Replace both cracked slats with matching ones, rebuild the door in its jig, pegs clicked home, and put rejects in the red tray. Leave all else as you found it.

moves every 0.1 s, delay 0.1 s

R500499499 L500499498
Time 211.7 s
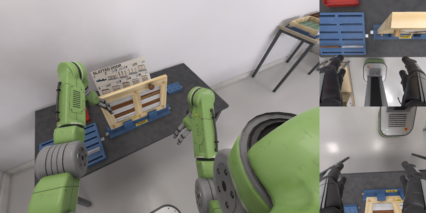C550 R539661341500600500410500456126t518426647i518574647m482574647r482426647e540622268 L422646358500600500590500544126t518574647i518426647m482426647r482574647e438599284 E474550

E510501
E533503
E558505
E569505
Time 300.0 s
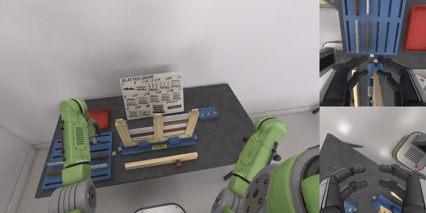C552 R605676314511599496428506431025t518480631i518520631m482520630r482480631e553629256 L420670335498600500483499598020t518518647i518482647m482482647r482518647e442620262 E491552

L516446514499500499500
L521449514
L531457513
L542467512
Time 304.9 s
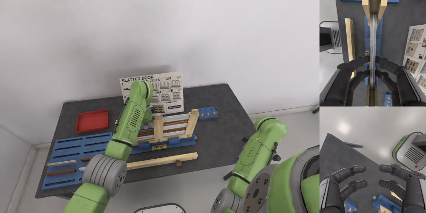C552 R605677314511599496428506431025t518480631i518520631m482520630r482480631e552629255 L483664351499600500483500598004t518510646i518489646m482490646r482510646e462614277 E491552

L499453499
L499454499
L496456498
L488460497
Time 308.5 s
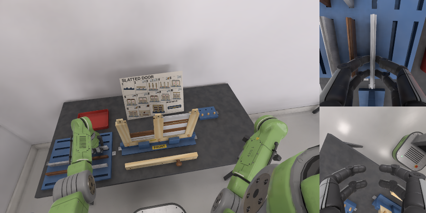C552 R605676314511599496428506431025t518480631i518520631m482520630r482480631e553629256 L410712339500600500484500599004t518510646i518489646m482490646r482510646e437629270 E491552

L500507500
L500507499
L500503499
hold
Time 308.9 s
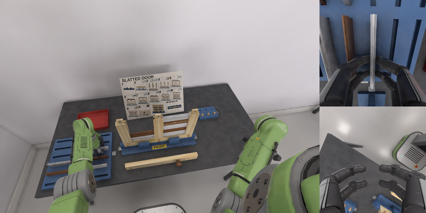C552 R605676314511599496428506431025t518480631i518520631m482520630r482480631e553629256 L410715339499600500485500599004t518510646i518489646m482490646r482510646e437629271 E491552

hold
Re500496500 L500502499e499493504
L500505499t500488495i500517492m500517492r500483492e499494504
Lt500496499i500506498m500506498r500494498e499497503
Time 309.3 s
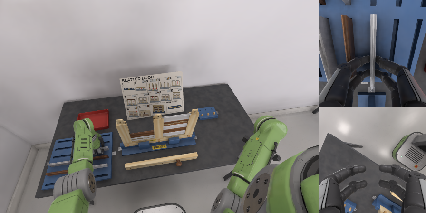C552 R605677314511599496428506431025t518480631i518520631m482520630r482480631e553630256 L410717339499600500484500599004t518510646i518489646m482490646r482510646e437630271 E491552

Lt500501500i500499500m500499500r500501500
Lt500501500i500499500m500499500r500501500
L500500499t500502500i500499500m500498500r500501500
Li500498500m500498500r500502500
Lt500506500i500495500m500495500r500506500
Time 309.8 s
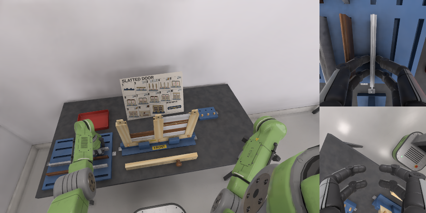C552 R605678314511599496428506431025t518480631i518520631m482520630r482480631e553629256 L410718339499600500485500599009t518512647i518487646m482487647r482512647e437629271 E491552

Li500494500
Li500497500
hold
hold
hold
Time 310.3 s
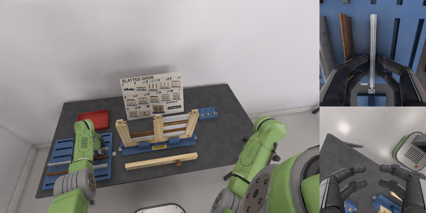C552 R605677314511599496428506431025t518480631i518520631m482520630r482480631e553629255 L410718339499600500485500599019t518518647i518482646m482482647r482518647e437629271 E491552

L500490499
L500479499
L501467499
L503458499
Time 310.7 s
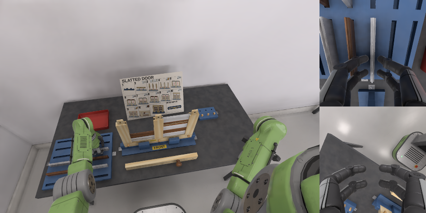C552 R605677314511599496428506431025t518480631i518520631m482520630r482480631e553629255 L410712339499600500485500599019t518518647i518482646m482482647r482518647e437628270 E491552

L507451501
L511448502i500499500
L514446503
L515445503499500499500
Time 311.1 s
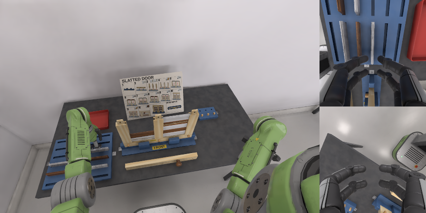C552 R605677314511599496428506431025t518480631i518520631m482520630r482480631e553629256 L414692340498600501485499599019t518518647i518482646m482482647r482518647e439625267 E491552

L514446503
L514446504
L514445503
L515445503
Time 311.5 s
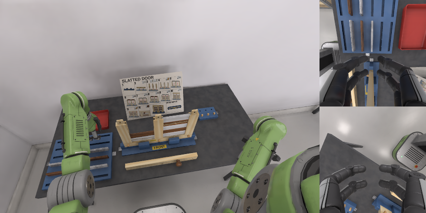C552 R605678314511599496428506431025t518480631i518520631m482520630r482480631e553629256 L419669342499600501484499599020t518518647i518482646m482482647r482518647e441617267 E491552

L518446503499499499500
L523449504
L533457505
L542467506
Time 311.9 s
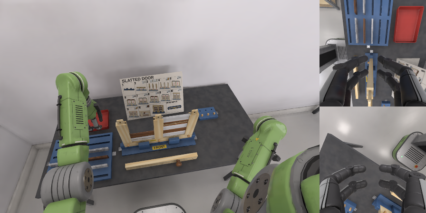C552 R605677314511599496428506431025t518480631i518520631m482520630r482480631e553629256 L428647343499600501483499599020t518518647i518482646m482482647r482518647e443607270 E491552

L549480506
L554490507
L555496507
L556499506
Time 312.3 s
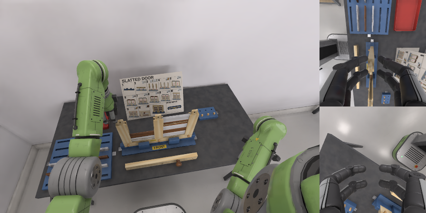C552 R605678314511599496428506431025t518480631i518520631m482520630r482480631e553629256 L449640347499600500483500599020t518518647i518482646m482482647r482518647e449601273 E491552

L555500506500500499500
L555500506e520497512
L552504506e520494510
L547512505e518499508
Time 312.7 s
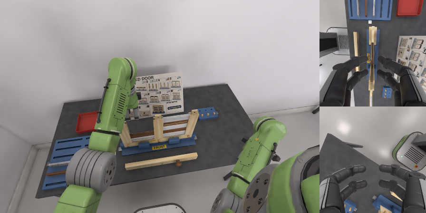C552 R605678314511599496428506431025t518480631i518520631m482520630r482480631e552629255 L473641350499600499483501599020t518518647i518482646m482482647r482518647e458601277 E491552

L528529503
L509546500
L499555499
L497556499
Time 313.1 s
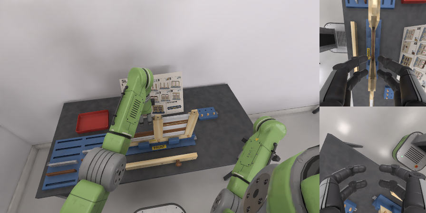C552 R605678314511599496428506431025t518480631i518520631m482520630r482480631e552629255 L483655351499600499483501599020t518518647i518482646m482482647r482518647e463605279 E491552

L498553499
L498549498
L499542499
L498534499
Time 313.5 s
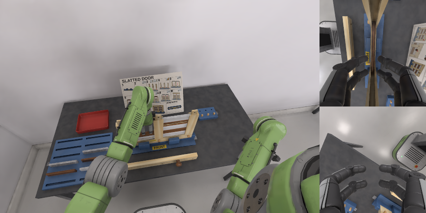C552 R605678314511599496428506431025t518480631i518520631m482520630r482480631e552629255 L483677351499600499483501599020t518518647i518482646m482482647r482518647e463617278 E491552

L498526499
L498520499
L498511499
hold
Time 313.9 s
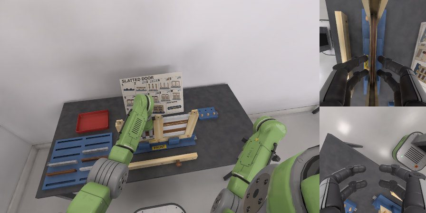C552 R605678314511599496428506431025t518480631i518520631m482520630r482480631e552629255 L483687351499600499483501599020t518518647i518482646m482482647r482518647e462621277 E491552

hold
hold
Lt500497500i500502500m500503500r500497500
Lt500495500i500505500m500505500r500495500
Lt500495500m500505500r500495500
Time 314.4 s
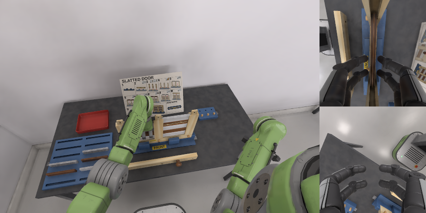C552 R605678314511599496428506431025t518480631i518520631m482520630r482480631e552629255 L483687351500600500483500599019t518517647i518482646m482483647r482518647e462622277 E491552

Lt500495500i500505500m500505500r500495500
Lt500495500i500505500m500505500r500495500
Lt500495500i500505500m500505500r500495500
Lt500500499i500502500m500501500r500499500
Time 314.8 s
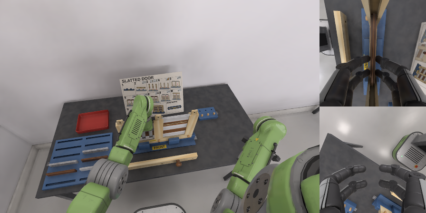C552 R605678314511599496428506431025t518480631i518520631m482520630r482480631e552629255 L483687351500600500483500599008t518511647i518487647m482488647r482512647e462622277 E491552

Lt500493497i500509496m500510496r500491496
Lt500487494i500517492m500519491r500483492
Lt500483491i500523488m500524487r500476487
Lt500484492r500477488
hold
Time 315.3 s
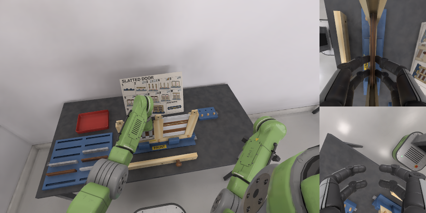C552 R605678314511599496428506431025t518480631i518520631m482520630r482480631e552629255 L483687351500600500483500599004t518509646i518489646m482490647r482510646e462622277 E491552

L499498499r500478489
L499490499
L500480499
L500468499
L499459499
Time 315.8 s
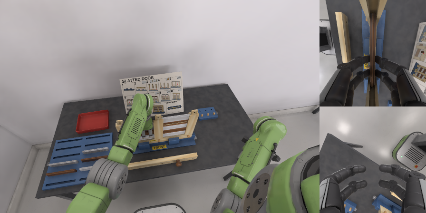C552 R605678314511599496428506431025t518480631i518520631m482520630r482480631e552629255 L483683351500600500483500599004t518509646i518489646m482490646r482510646e462621277 E491552

L499454499
L499453499
L499453499
L499453499
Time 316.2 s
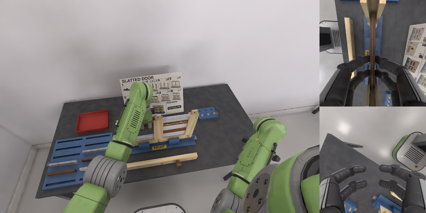C552 R605678314511599496428506431025t518480631i518520631m482520630r482480631e552629255 L483665351500600500483500599004t518509646i518489646m482490646r482510646e462614277 E491552

L499453499
L498454499
L492458498
L482464496
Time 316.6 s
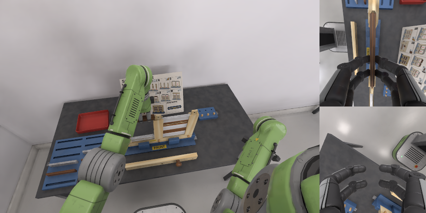C552 R605678314511599496428506431025t518480631i518520631m482520630r482480631e552629255 L483646351500600500483500599004t518509646i518489646m482490646r482510646e463604279 E491552

Re500501500 L465478494e486480494
L450491492
L443498491
L442500491e479504491
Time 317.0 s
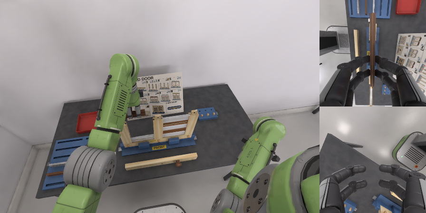C552 R605679314511599496428506431025t518480631i518520631m482520630r482480631e552630255 L469637349500600500483500599004t518509646i518489646m482490646r482510646e457597276 E491552

L442500491e480505493
L443500492e481505495
L444501492e481504497
Re500497500 L445506492
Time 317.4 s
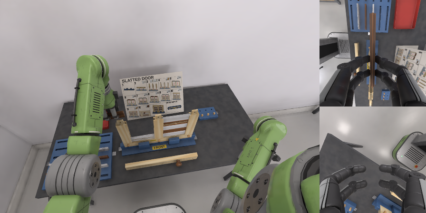C552 R605677314511599496428506431025t518480631i518520631m482520630r482480631e553630256 L446635346501600500483500599004t518509646i518489646m482490646r482510646e449597273 E491552

L449517495
L455529498
L466542501
L477549504
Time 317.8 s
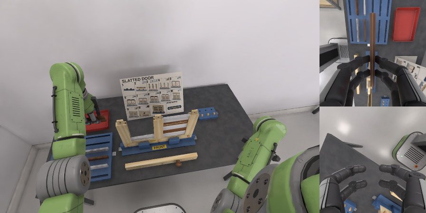C552 R605678314511599496428506431025t518480631i518520631m482520630r482480631e553629256 L424643344501600499483501599004t518509646i518489646m482490646r482510646e441602273 E491552

L484554506
L488555507
L489554506
L489555506
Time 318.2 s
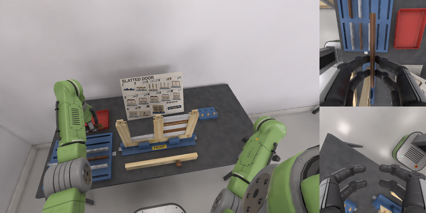C552 R605678314511599496428506431025t518480631i518520631m482520630r482480631e553629255 L416665347500600499484502599004t518509646i518489646m482490646r482510646e438613274 E491552

L489555506
L490555507502501501500
L490554506
L492551505
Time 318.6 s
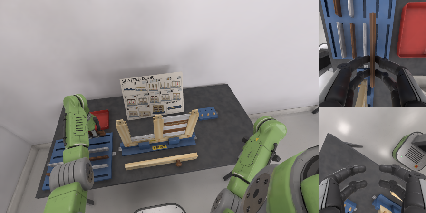C552 R605678314511599496428506431025t518480631i518520631m482520630r482480631e553629255 L411688349500600499484501599004t518509646i518489646m482490646r482510646e436621277 E491552

L495545503
L498538502
L500529500
L501521499
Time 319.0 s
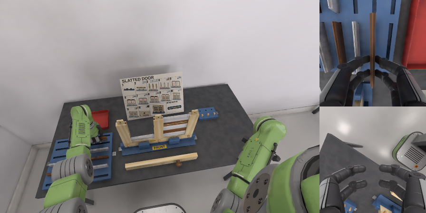C552 R605678314511599496428506431025t518480631i518520631m482520630r482480631e553629255 L408708351500600499484501599004t518509646i518489646m482490646r482510646e434624282 E491552

L502511499
L502503500
hold
hold
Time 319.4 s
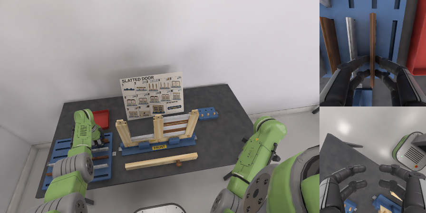C552 R605678314511599496428506431025t518480631i518520631m482520630r482480631e553629255 L409713351500600500484500599004t518509646i518489646m482490646r482510646e433625283 E491552

hold
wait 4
L501501499
L501504500499501500500
L500507500
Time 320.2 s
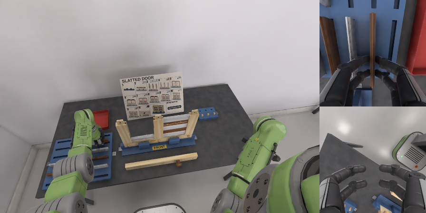C552 R605678314511599496428506431025t518480631i518520631m482520630r482480631e553629255 L409714351499600500484500599004t518509646i518489646m482490646r482510646e433625283 E491552

L500508499
hold
hold
L500499499
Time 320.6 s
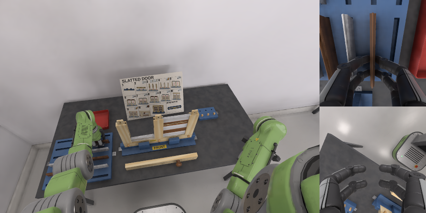C552 R605678314511599496428506431025t518480631i518520631m482520630r482480631e553629255 L409717351500600499485501599004t518509646i518489646m482490646r482510646e433624285 E491552

hold
hold
L500502499
L500505499t500489495i500518491m500518491r500483492
